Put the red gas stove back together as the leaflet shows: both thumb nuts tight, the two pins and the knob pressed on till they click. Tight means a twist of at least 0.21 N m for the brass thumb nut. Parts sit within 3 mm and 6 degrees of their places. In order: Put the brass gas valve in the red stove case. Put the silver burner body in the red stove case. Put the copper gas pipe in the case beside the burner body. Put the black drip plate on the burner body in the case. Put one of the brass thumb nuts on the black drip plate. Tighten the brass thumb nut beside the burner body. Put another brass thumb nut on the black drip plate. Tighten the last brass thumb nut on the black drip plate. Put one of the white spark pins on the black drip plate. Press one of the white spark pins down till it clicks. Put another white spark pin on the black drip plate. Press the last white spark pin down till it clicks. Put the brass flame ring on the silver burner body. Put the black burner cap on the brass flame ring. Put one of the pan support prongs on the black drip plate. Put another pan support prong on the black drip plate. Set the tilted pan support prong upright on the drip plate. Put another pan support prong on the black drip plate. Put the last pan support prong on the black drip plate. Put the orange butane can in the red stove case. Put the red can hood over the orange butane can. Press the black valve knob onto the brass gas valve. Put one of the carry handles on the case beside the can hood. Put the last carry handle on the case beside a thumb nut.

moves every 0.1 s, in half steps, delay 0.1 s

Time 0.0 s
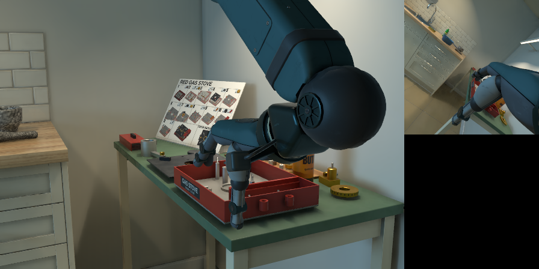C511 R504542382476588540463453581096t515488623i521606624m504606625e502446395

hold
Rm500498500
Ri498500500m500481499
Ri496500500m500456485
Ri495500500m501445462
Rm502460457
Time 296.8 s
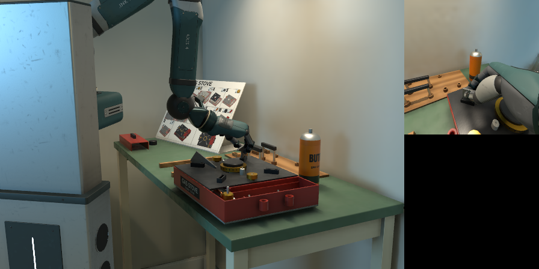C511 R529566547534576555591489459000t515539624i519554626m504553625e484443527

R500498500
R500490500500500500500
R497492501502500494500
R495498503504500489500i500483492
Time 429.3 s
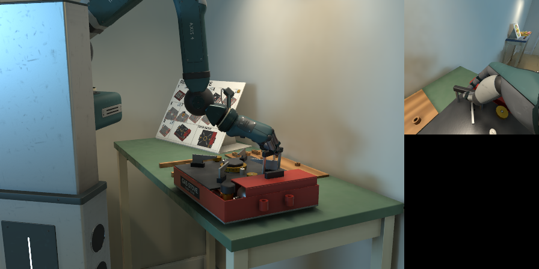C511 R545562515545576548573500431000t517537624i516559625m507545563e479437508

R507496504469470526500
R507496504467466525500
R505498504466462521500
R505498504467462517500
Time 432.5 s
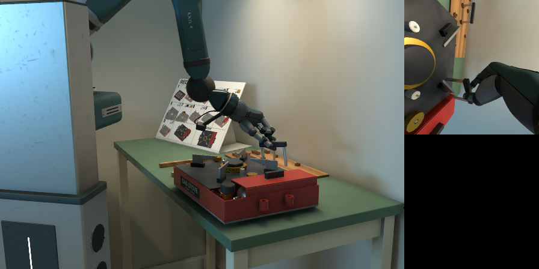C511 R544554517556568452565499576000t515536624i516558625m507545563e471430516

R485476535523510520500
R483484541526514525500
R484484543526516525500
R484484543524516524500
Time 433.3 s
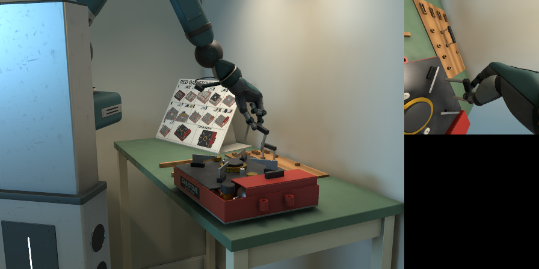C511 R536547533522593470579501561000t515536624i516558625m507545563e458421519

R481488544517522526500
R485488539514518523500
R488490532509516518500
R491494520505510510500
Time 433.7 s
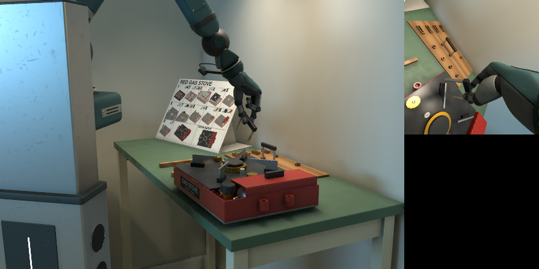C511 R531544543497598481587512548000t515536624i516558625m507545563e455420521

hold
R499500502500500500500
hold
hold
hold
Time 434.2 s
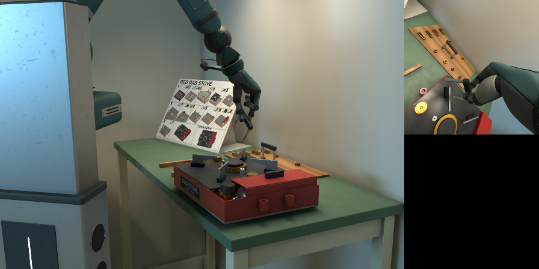C511 R530544545494598483588513545000t515536624i516558625m507545563e455420522

B498500504
B492500514
B483500530
R499498497 B475499546
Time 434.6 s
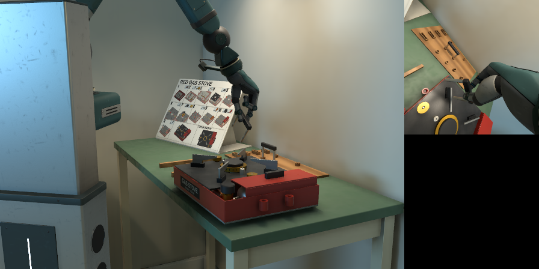C511 R529544546494598482587514548000t515536624i516558625m507545563e455420521

R498498499t501510497i501491497 B469498558
B464498565
B461498568
B461498569
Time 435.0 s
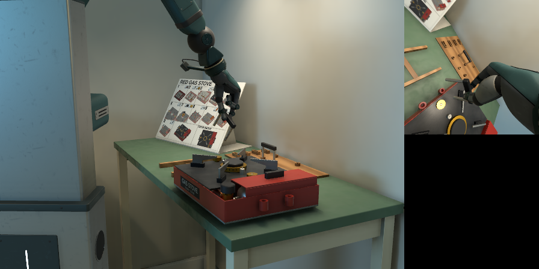C511 R516544552498598482577513563000t515536624i516558625m507545563e448420515

B464498566
B468498558
B474499547
B482499532
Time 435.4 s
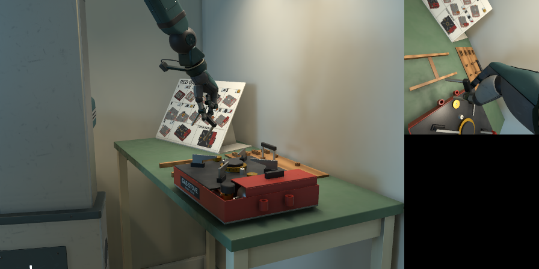C511 R501544555501598482564513576000t515536624i516558625m507545563e441420505

B491499516
R501502503 B496500505
B495500502
B491499507
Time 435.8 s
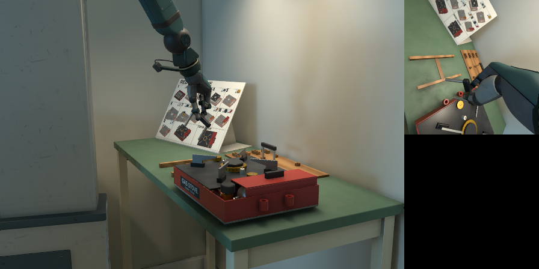C511 R498544555502598482560513579000t515536624i516558625m507545563e440420502

B486499512
B481499515
B476499517
R501498498 B471499521
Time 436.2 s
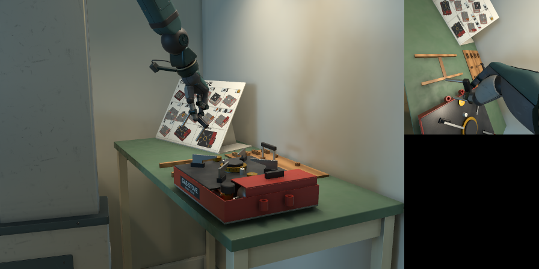C511 R495544551503598482556513582000t515536624i516558625m507545563e440420495

R499498497 B466499525
R498498499 B463499528
B459499532
B455498536
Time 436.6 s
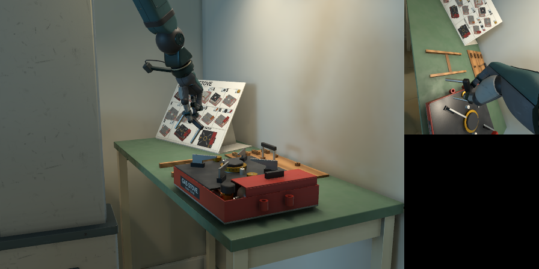C511 R491544543504598482550513586000t515536624i516558625m507545563e440420485

B450498539
B447498540
B444498543
B441497547
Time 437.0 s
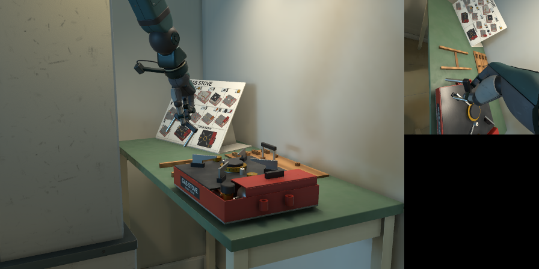C511 R487544531506598483539513591000t515536624i516558625m507545563e443420468

B438497550
B435497550
R500500500 B433496552
R500500500 B431496554
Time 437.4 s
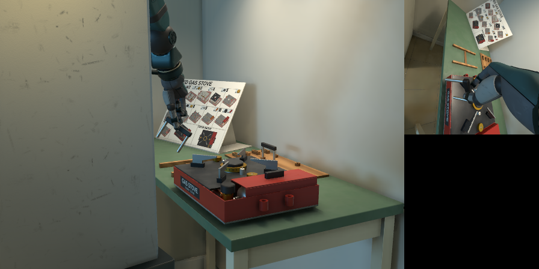C511 R483544514509598484525513596000t515536624i516558625m507545563e449420446

Rt502510497 B430496554
B428496555
B427496557
B426496558
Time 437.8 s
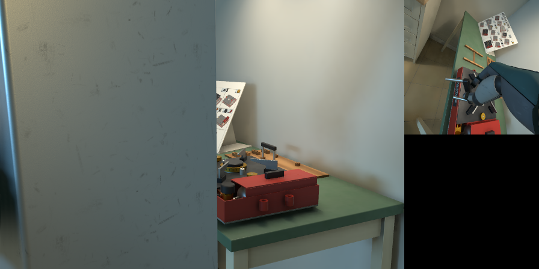C511 R481544496511598486508513599000t516536624i516558625m507545563e460420423

B426495559
B425495559
B426496556
B427496556
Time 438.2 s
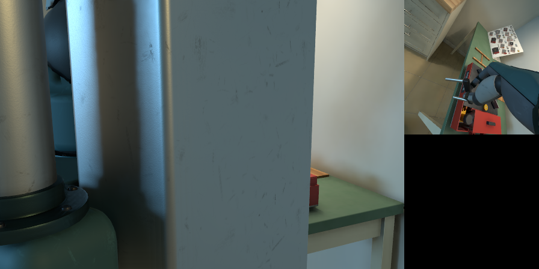C511 R483544476514598488489513599001t516536624i516558625m507545563e475420401

B427496557
B428496556
B430496554
B432496553
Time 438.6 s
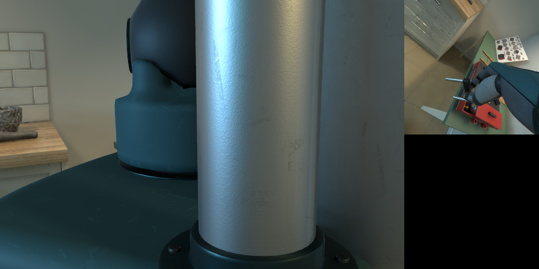C511 R490544455516598491470513594001t516536624i516558625m507545563e499420378

B434496551
B436496548
B438497545
B441497543
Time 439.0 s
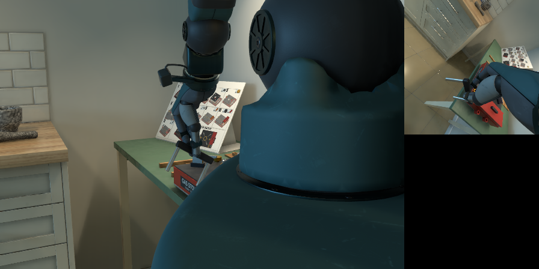C511 R497544440517598494455513589000t516536624i516558625m507545563e519420365

B445497541
B448498538
B451498534
B455498532
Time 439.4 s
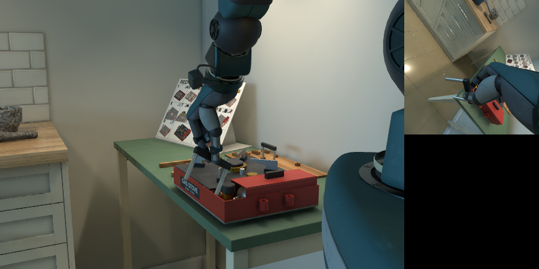C511 R504544430518598496446513583001t516536624i516558625m507545563e533420359

B460499529
B464499524
R499500502 B468499522
B472499519
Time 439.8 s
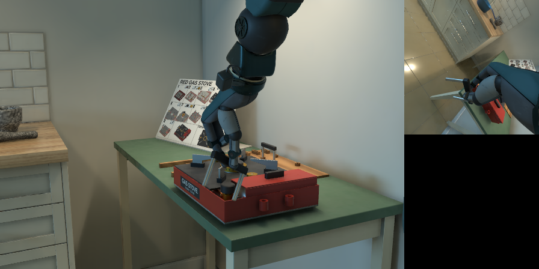C511 R512544422518598498437513577001t516536624i516558625m507545563e550420353

B477500515
B481500511
B486500509
B491500506
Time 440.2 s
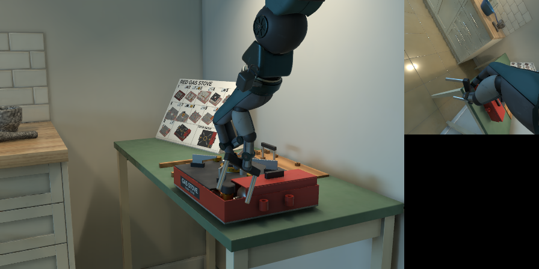C511 R516544419518598498434513574000t516536624i516558625m507545563e556420352

B496500504
B500500500
B504500495
R500500500 B507500488
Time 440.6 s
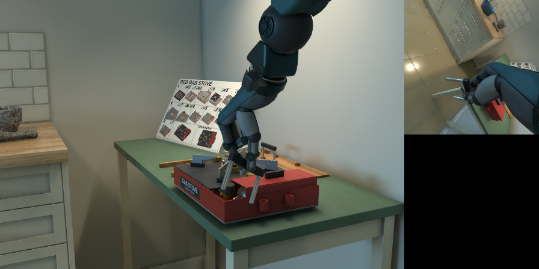C511 R518544419518598498435513574000t516536624i516558625m507545563e558420352

B509500481
B512500473
R502500501 B515500466
B518500460
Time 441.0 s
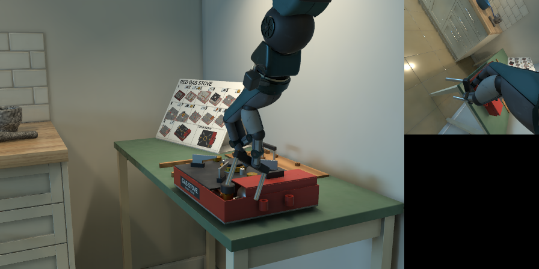C511 R521544424518598497440513579000t516536624i516558625m507545563e557420354

B520499454
B523499448
B525499443
R499500502 B526499439
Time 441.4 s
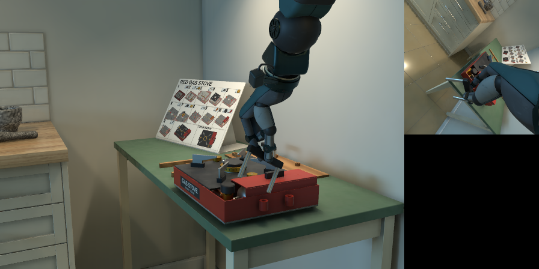C511 R530544436517598494454513588001t516536624i516558625m507545563e553420361

B528498433
B530498428
B532498426
R500500500 B533498423
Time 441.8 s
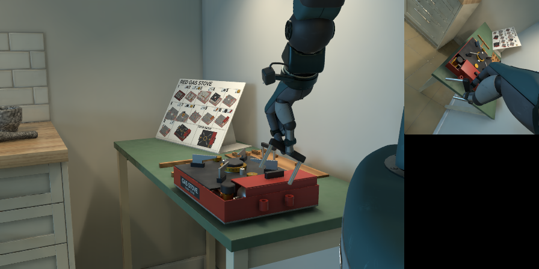C511 R544544448516598490474513596001t516536624i516558625m507545563e550420370

B534498419
B534497418
B535497417
B535497418
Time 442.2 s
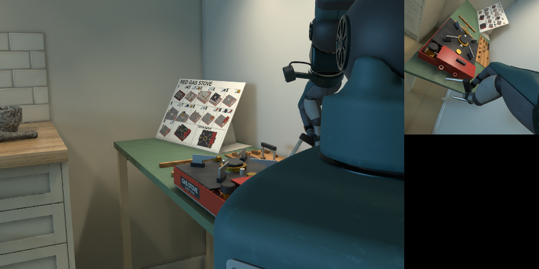C511 R563544458513598487499513599001t516536624i516558625m507545563e549420381

B535497418
B535497418
B534497419
B533497421
